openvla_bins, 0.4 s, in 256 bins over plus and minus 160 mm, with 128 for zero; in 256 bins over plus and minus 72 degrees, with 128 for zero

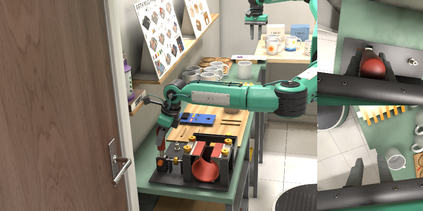R 521 -365 2193, 7 91 40, -89 -13 45, 28. L 7 126 1498, -26 84 49, 30 -41 86, 32. Base. Camera 849, -7 -92 -39

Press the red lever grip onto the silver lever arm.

128 128 128 128 128 128 64 129 129 129 128 128 128 1 128 128 128
